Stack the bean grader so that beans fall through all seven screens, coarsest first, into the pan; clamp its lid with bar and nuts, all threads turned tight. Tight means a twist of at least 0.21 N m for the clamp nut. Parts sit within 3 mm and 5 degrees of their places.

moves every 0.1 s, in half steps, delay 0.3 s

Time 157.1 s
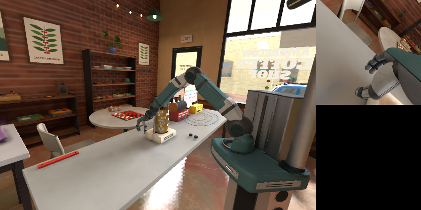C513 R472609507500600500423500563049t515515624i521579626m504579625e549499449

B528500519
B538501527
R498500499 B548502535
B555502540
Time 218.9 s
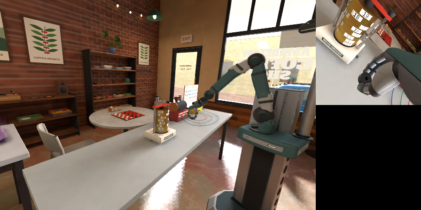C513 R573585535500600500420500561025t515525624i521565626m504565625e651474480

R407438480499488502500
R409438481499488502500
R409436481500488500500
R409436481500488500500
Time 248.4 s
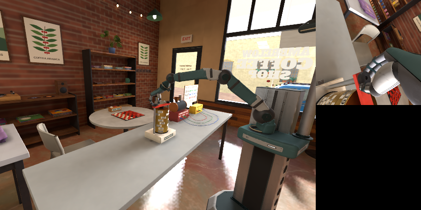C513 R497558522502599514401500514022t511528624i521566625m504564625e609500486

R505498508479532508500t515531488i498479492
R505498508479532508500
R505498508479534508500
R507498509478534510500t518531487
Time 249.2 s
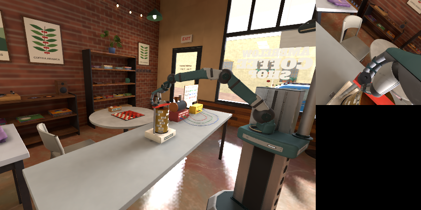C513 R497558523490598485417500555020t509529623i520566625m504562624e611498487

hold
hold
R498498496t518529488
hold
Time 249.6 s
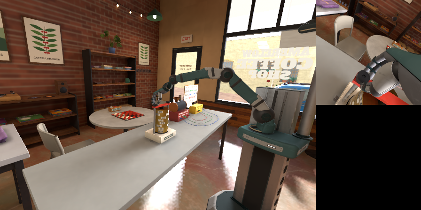C513 R498558523485597481422500562018t510530623i523567626m504560623e612497487

R499500497500500500500
Rt519529487i497475490m500498499
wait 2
Rt515525491i497478492
Rt507510498i498490498m500499500
Rt500499500i500501500m500501500
Rt500497500i501502500m500503500
Rt501496500i501504500m500505500
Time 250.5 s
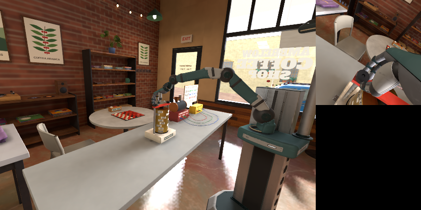C513 R498558523485597481422500562018t512530623i523568626m504559623e612496487

R498500499t503493500i500506499m500510501
R499500502t504493500i498505499m501511501
Rt503496501i498501500m501509502
Rm501503501
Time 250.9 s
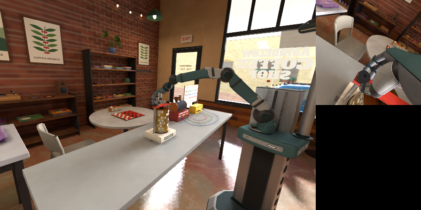C513 R497558523485597481422500562028t512525623i523572626m503565624e612496486

hold
Ri500499500m500499500
hold
hold
hold
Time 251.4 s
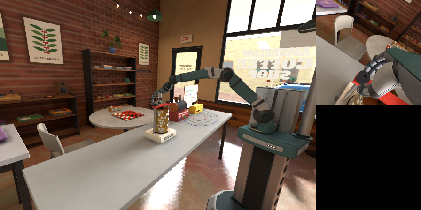C513 R497558523485597481422500562036t515521624i521573626m504573625e612497487

hold
R499502495
hold
R499500497
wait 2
R495496497508488495500
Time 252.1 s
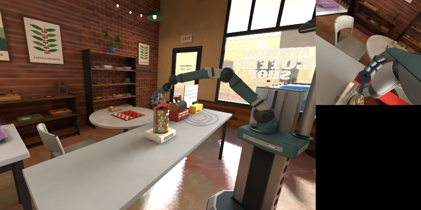C513 R497558523485597481422500562036t515521624i521573626m504572625e612497487

R491494495515476490500
R491498495519470488500
R496500495521468489500
R498498496521468489500
R499498495519470491500
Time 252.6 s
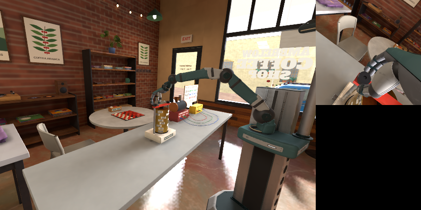C513 R496558522491599486415500553036t515521624i521573626m504572625e610499487

R498500496520470493500
R499500495522470494500
R499500495522468494500
R499500495522468494500
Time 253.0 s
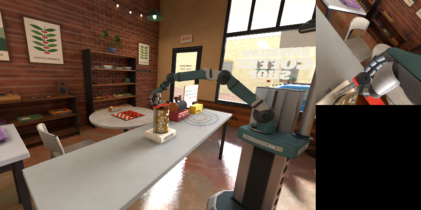C513 R496557522499600498407500536036t515521624i521573626m504572625e608501487

R500500496523470497500
R500500496522470499500
R501500494523470500500
R501502494523472500500
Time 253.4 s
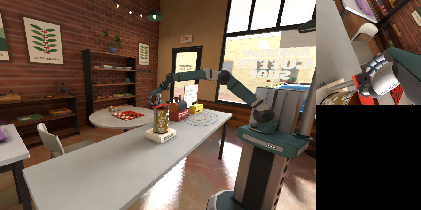C513 R496558522502599514401500514036t515521624i521573626m504572625e608501486

R502500497516482500500
hold
hold
hold
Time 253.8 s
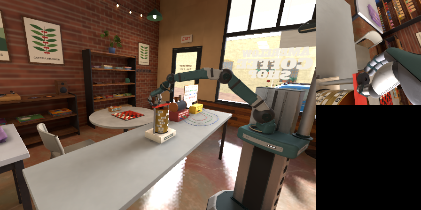C513 R496558521498595530400500493036t515521624i521573626m504572625e610498484

hold
R501502503t501505500i500494500m500495500
R502504504
Rt500505500i500494500m500495500
Rt500499500i500494500m500495500
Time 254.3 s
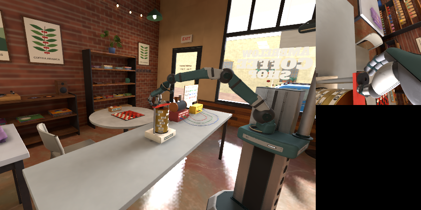C513 R496557521497594533401500489036t515521624i521573626m504572625e610498484

Ri500499500m500495500
Rm500495500
Rm500495500
Rt501507499i499492498m500499499
Rt501518496i499485496m500495498
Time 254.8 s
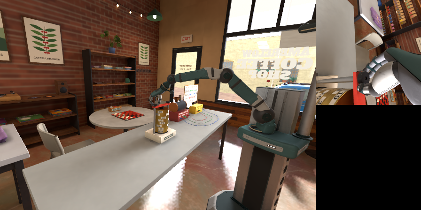C513 R496558522497594533401500490028t515523625i522568626m504564626e610498484

Rt503528491i499479493m500492496
Rt503528491i499479493m500491496
Rt502522493i499482494m500493497
Rt502525492i498480493m501492497
Rt502520494i499483495m501494498
hold
R502500501498502499500
R502500501489512498500t502524493i499481494m500493497
R501500503481524500500t502526491i498479492m500492496
R500500504477530500500t503529489i498477491m500491495
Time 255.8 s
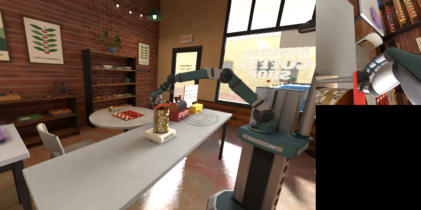C513 R496558522497594533401500490023t515526624i522566626m504563625e610498484

R500500504476532502500m500491496
R501498505476532502500i498478492
R501498505477530503500t507529489i498479492
R502498504487518502500
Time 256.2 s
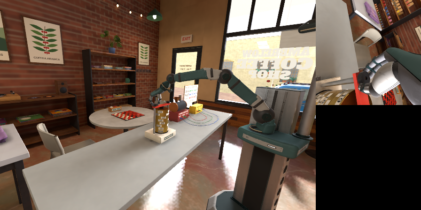C513 R496558522500597522400500503022t513526624i522565626m504563625e609499485

Rt510529490
hold
hold
R502498504490514501500t511529490
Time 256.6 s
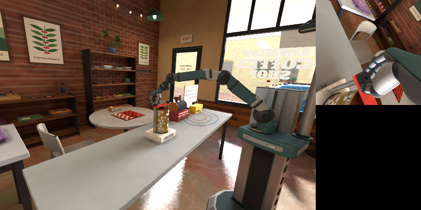C513 R496558522502600508403500522021t510527623i522565625m503562624e608501486

R502498504481526505500
R503498506479532508500t512529489m501492497
R504500505479532508500
R504500505478534510500t515528489i497478491
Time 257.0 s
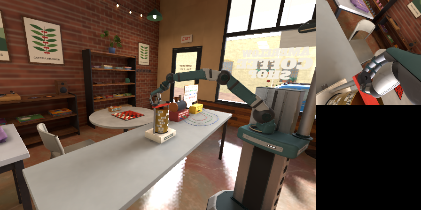C513 R496558522501600502405500531020t509527623i523564625m503562624e608501486

R504500505479532511500
R504500505489520507500t518528489
hold
Rt520528490
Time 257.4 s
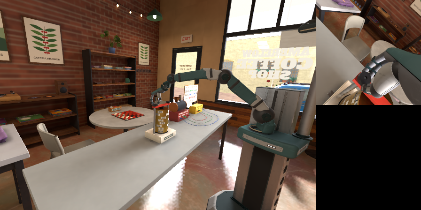C513 R496558522494599489413500549020t507528623i523565625m504563624e609499487

Ri499477491m500496499
hold
hold
hold
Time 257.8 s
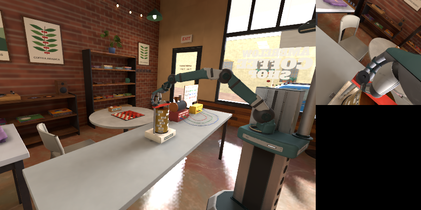C513 R497558523491599486416500554018t510529623i522565625m504559623e611498487

hold
Rt517528489i498476490m500498499
hold
hold
R499500497
Rt518528489i498475490m500499500
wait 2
Rt511518495i496484495
Rt501503499i498497499
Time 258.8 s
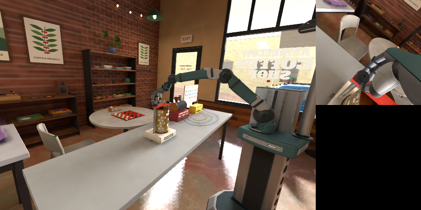C513 R497558524491599487416500554017t512529623i524565626m504558623e611498487

Rt499498500i499502500m500502500
Rt500496500i501503500m500505500
Rt502492500i500507499m500510500
Rt504493501i499507500m500513501
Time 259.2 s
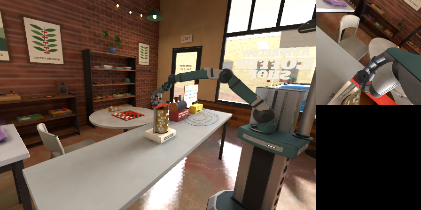C513 R497558523491599487416500554020t510528623i523567626m504558624e611498487

R500500500t504495501i498504500m501513502
R501500503t503499501i498500500m501506501
Rm500501501
hold
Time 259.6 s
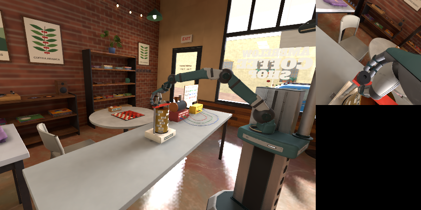C513 R497558523491599486416500554035t513521624i523574626m504569624e611498487

Rt500501500
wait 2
R503498495
R507498492
R511498493
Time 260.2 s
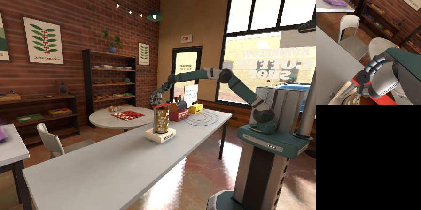C513 R497558523491599487416500554036t515521624i521573625m504572625e611498487

R512500495500502500500
R513500498
R513500498i500497500
Ri499495499
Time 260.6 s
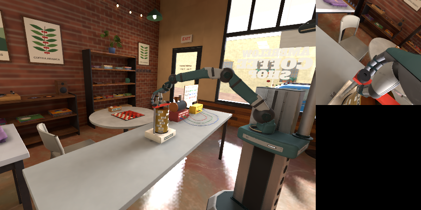C513 R499558522491599486416500554037t515521624i521574626m504572625e612497486

Ri499492499
R504502500i499490499
Ri499489499
Ri498488498
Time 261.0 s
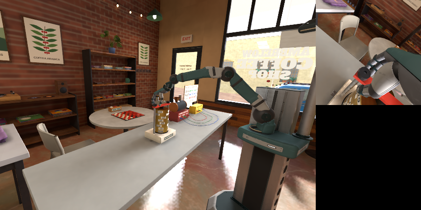C513 R500558522490599486416499554039t515521624i522579626m504572625e614495486

R507500504i498486498
R512500507498502499500i498485498
R514500511i499485498
R514500511498502499500i499483497
Ri500484497
R505500499500500500500i500485497
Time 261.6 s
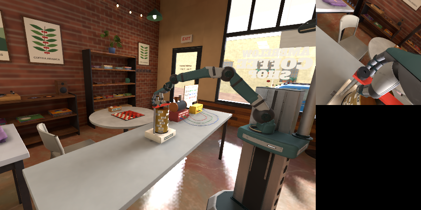C513 R501558523490599486417500555038t515521624i521577626m504572625e614495486

Ri500485497
hold
R500494496i500488497
R498468499501496498500i500489497
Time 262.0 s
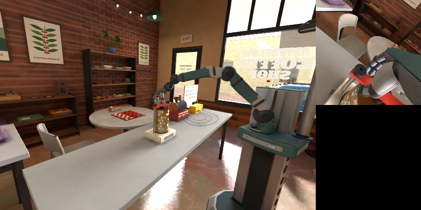C513 R502558525490599486417500556036t515521624i520572625m504572625e615494487

R500436500504494498500
R517414491509486496500i501493498
R541412482516478493500i501506502
R568422475517476491500i501510503
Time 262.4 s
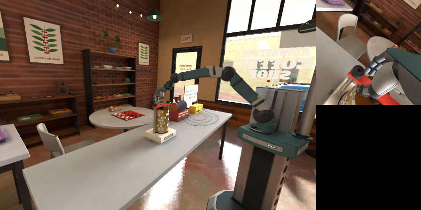C513 R502552525492599487416500554031t515521624i520562623m504572625e615494487

R583438470514480492500i500510502
R577454471511484493500i500506501
R562466478509488493500
R535482488
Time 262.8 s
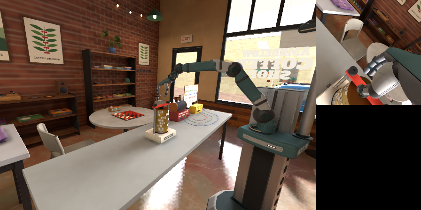C513 R512538522497600496409499542034t515521624i521568625m504572625e622488484

hold
R499500497499500497500
hold
hold
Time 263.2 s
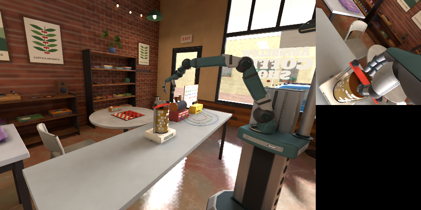C513 R523532518499600501407499536036t515521624i521572625m504572625e634480479

R500500500
hold
hold
hold
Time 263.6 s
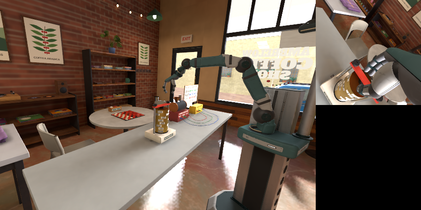C513 R522532518500600500407500536036t515521624i521572625m504572625e633480479

hold
hold
hold
hold
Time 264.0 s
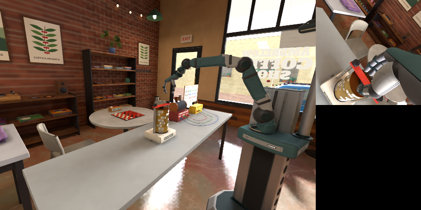C513 R522532518500600500407500536036t515521624i521572625m504572625e633480479

hold
hold
hold
hold
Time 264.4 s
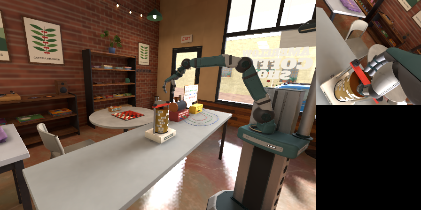C513 R522532518500600500407500536036t515521624i521572625m504572625e633480479

done
